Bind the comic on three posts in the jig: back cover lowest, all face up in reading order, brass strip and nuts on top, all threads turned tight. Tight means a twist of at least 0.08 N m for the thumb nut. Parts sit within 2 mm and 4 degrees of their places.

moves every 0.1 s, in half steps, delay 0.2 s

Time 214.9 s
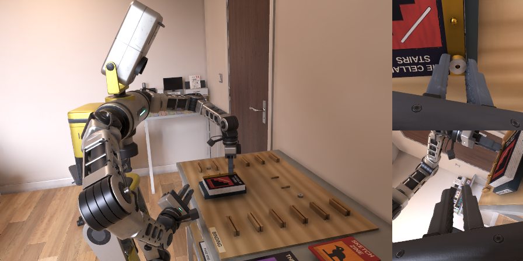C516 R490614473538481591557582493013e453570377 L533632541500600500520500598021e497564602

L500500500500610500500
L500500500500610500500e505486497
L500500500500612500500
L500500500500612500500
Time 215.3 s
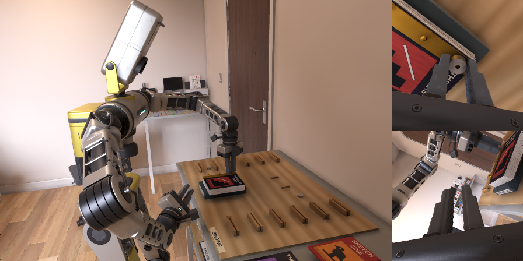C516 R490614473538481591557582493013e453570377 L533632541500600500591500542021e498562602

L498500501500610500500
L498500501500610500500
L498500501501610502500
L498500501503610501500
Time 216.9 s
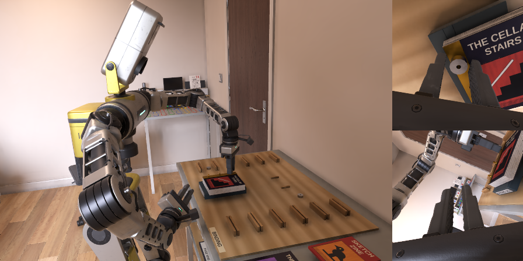C516 R490614473538481591557582493013e453570377 L533632541500600500476500403029e499559602

L500500500500390500500
L500500500500390500500e500500500
L500500500500390500500
L500500500500390500500
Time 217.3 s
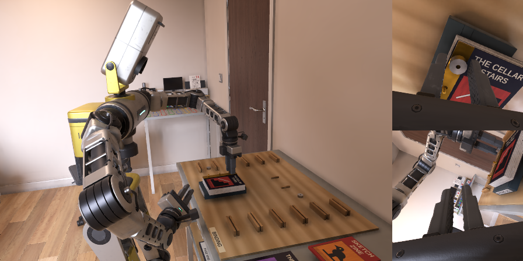C516 R490614473538481591557582493013e453570377 L533632541500600500556500417029e498560602

L500500500500388500500
L500500500500388500500
L500500500499390498500
L500500500499390498500e500500500
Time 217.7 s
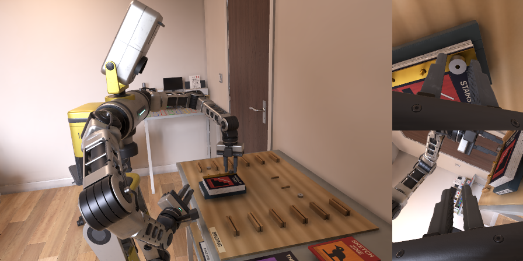C516 R490614473538481591557582493013e453570377 L533632541500600500597500476029e498561602

L500500500500390500500
L500500500500390500500
L500500500500390500500
L500500500500390500500
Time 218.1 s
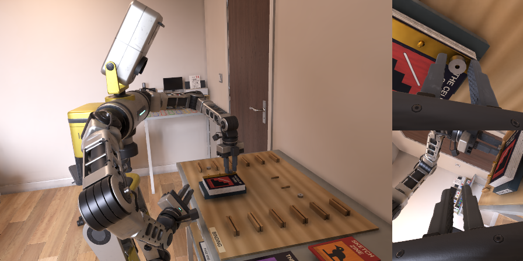C516 R490614473538481591557582493013e453570377 L533632541500600500583500556029e498562602

L500500500500390500500
L500500500500390500500
L500500500500390500500e498504501
L500500500500390500500
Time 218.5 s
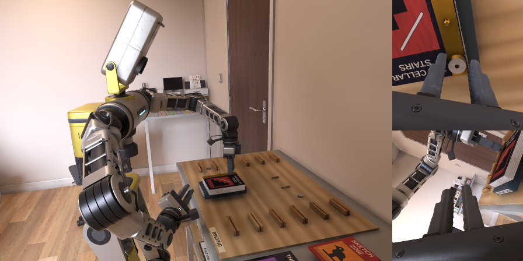C516 R490614473538481591557582493013e453570377 L533632541500600500504500600029e497565602

L500500500500390500500
L500500500500398500500
L500500500500436500500
L500500500500476500500
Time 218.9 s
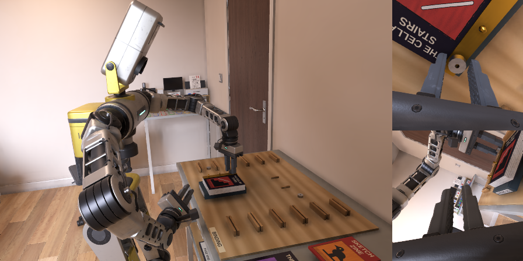C516 R490614473538481591557582493013e453570377 L533632541500600500431500572029e497566602

hold
hold
L500500500500548500487
L500500500500594500500e503488501
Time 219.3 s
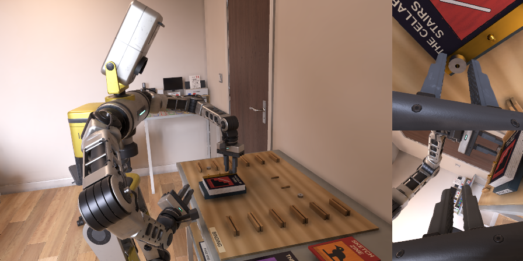C516 R490614473538481591557582493013e453570377 L533632541500600500423500564029e497566602

L500500500500610500500
L500500500500610500500
L500500500500610500500
L500500500500610500500
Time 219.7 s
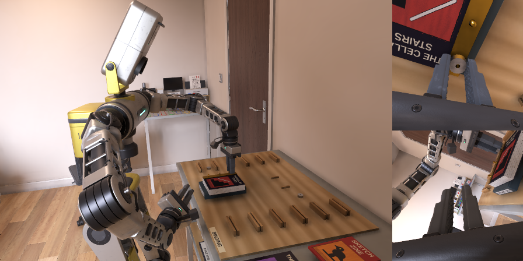C516 R490614473538481591557582493013e453570377 L533632541500600500479500598020e497565602

L498500501500610500500e503490498
L498500501500610500500
L498500501500610500500
L498500501500610500500
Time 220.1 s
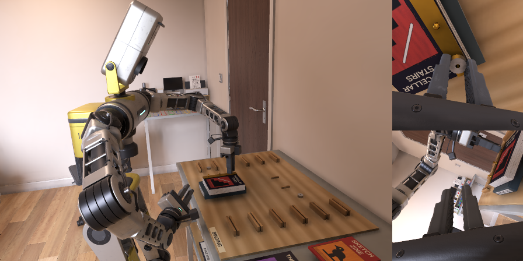C516 R490614473538481591557582493013e453570377 L533632541500600500566500575020e497563602

L498500501503612501500
L498500501503612501500e505488497
L500500500500610500500
L500500500500610500500
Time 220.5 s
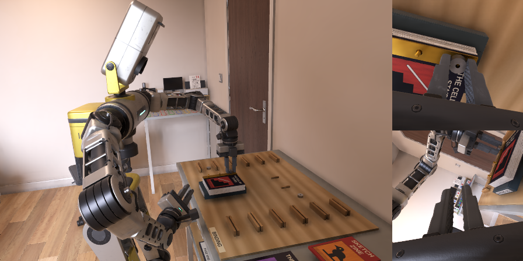C516 R490614473538481591557582493013e453570377 L533632541500600500600500501020e498561602

L500500500500610500500
L500500500501610502500
L500500500501610502500e503490498
L500500500500610500500
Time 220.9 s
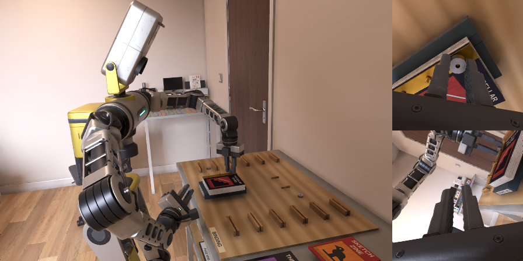C516 R490614473538481591557582493013e453570377 L533632541500600500575500434020e498560602

L500500500500610500500
L498500501500610500500
L500500500500612500500
L500500500500604500500e502492499
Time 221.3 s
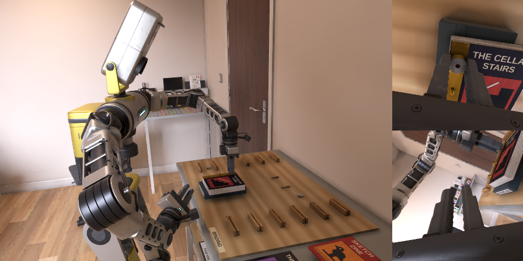C516 R490614473538481591557582493013e453570377 L533632541500600500491500400020e499559602

L500500500502564499500
L500500500502514499510
L500500500500458500509
L501500502500412500500
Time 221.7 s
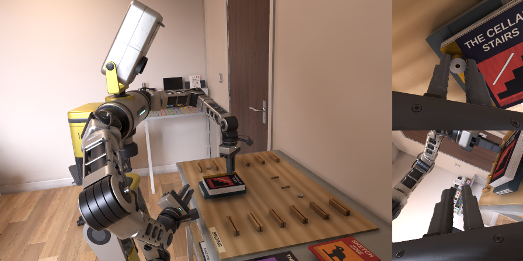C516 R490614473538481591557582493013e453570377 L533632541500600500447500415028e499558602

L501500502500392500500
L500500500500390500500e500502500
L498500501498390501500
L500500500498390501500
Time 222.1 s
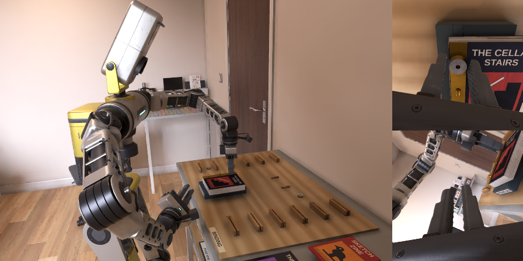C516 R490614473538481591557582493013e453570377 L533632541500600500517500401029e499559602

L500502500500390500500
L499500498500390500500
L499500498500390500500e500502500
L500500500500390500500
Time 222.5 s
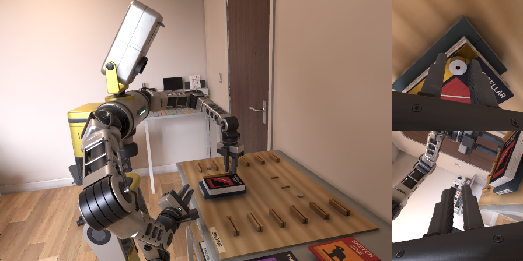C516 R490614473538481591557582493013e453570377 L533632541500600500585500447029e498561602

L500500500500390500500
L501500502500390500500
L500500500500390500500
L500500500500388500500e500500500
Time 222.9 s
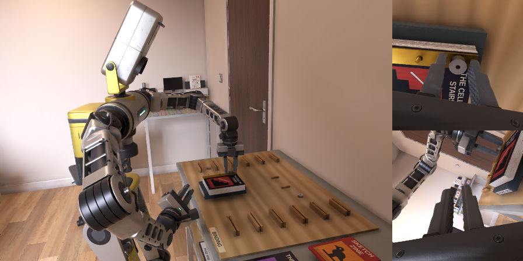C516 R490614473538481591557582493013e453570377 L533632541500600500599500517029e498561602

L500500500500388500500
L500500500500390500500
L500500500500390500500
L500500500500390500500
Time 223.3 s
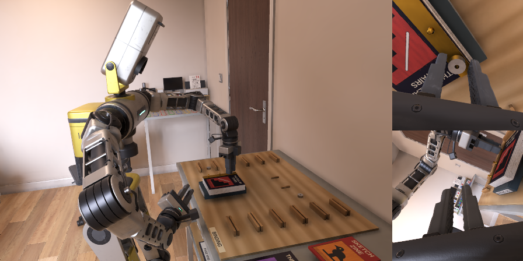C516 R490614473538481591557582493013e453570377 L533632541500600500544500590029e498563602

L500500500500390500500
L500500500500390500500
L500500500500390500500e498504501
L500500500500398500500
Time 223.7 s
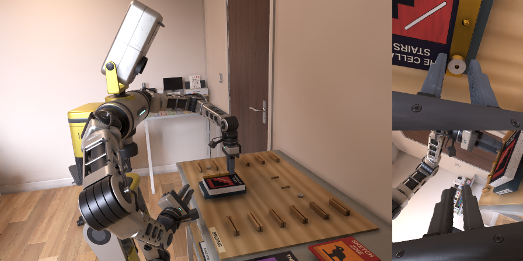C516 R490614473538481591557582493013e453570377 L533632541500600500473500596029e497565602

L500500500500436500500
hold
L500500500500496500500
hold
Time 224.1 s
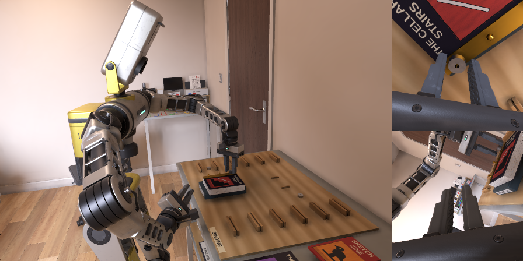C516 R490614473538481591557582493013e453570377 L533632541500600500424500565029e497566602

hold
L500500500500548500487
L500500500500594500500
L500500500500610500500
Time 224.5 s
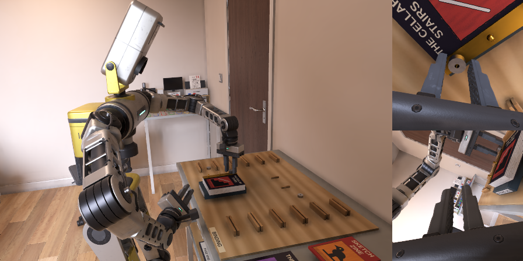C516 R490614473538481591557582493013e453570377 L533632541500600500433500574021e497566602

L500500500500610500500
L499500498500610500500e503486501
L499500498500610500500
L500500500500610500500
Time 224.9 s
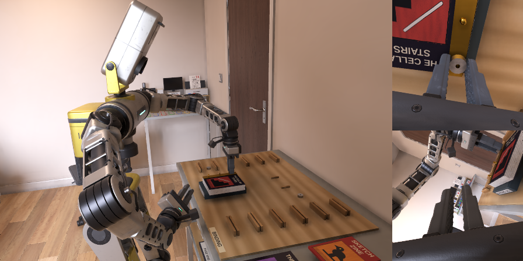C516 R490614473538481591557582493013e453570377 L533632541500600500499500600021e497565602

L500500500500610500500
L500500500500610500500
L498500501500610500500
L498500501501612502500
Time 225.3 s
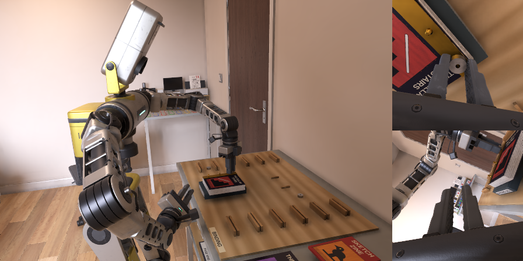C516 R490614473538481591557582493013e453570377 L533632541501600500580500560021e498563602

L498500501501612502500e505486497
L500500500501610502500
L500500500500610500500
L498500501500610500500
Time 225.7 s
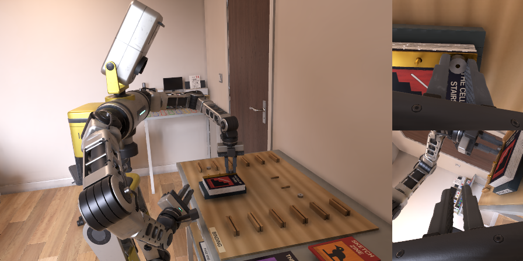C516 R490614473538481591557582493013e453570377 L533632541500600500598500480021e498561602

L498500501500610500500
L500500500501610502500
L500500500501610502500
L500500500500610500500e503488498
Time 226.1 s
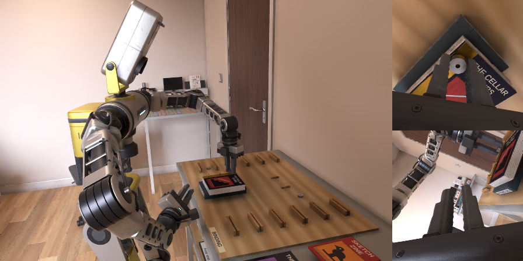C516 R490614473538481591557582493013e453570377 L533632541500600500551500414021e498560602

L500500500500610500500
L500500500502612499500
L501500502502604499500
L501500502500564500500
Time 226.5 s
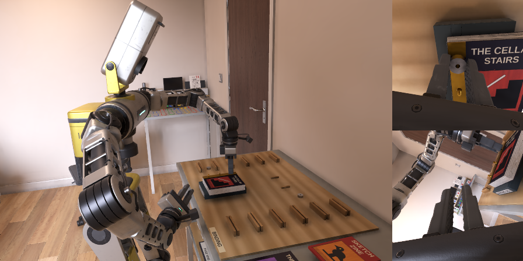C516 R490614473538481591557582493013e453570377 L533632541500600500470500404021e499558602

L501500502500514500510
L500500500500456500508
L500500500500412500500
L500500500500394500500
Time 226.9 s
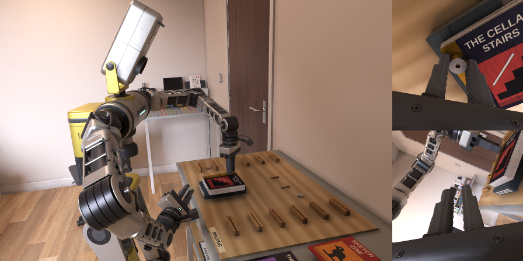C516 R490614473538481591557582493013e453570377 L533632541500600499458499409031e499558602

L500500500500390500500e500500500
L498500501501390502500
L500500500501390502500
L500500500500390500500
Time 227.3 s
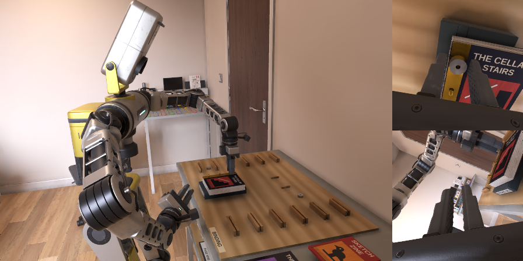C516 R490614473538481591557582493013e453570377 L533632541500600500537500407029e499559602

L500500500500390500500
L500500500500390500500
L500500500500390500500
L500500500500390500500e500500500
